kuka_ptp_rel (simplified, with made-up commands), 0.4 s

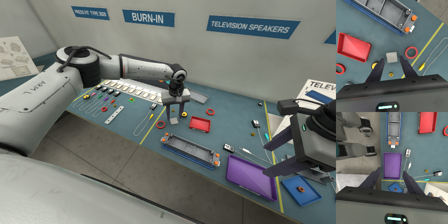R joints 83 59 -71 126 -86 102 -9, 360 -235 177, 0 0 -100, 97 -24 0, 80. L joints 92 20 -108 73 -83 74 -98, 541 115 47, 0 0 -100, -51 86 0, 56. Torso joints 360. Base. Camera 146 24 528, 64 21 -74, 31 -95 0

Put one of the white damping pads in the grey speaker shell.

R: PTP_REL {A1 -0.04, A2 -0.01, A3 -0.03, A4 -0.01, A5 -0.05, A6 -0.03, A7 -0.01}
L: PTP_REL {A1 -2.22, A2 -1.06, A3 -1.74, A4 -1.90, A5 -0.60, A6 -2.80, A7 -0.55}
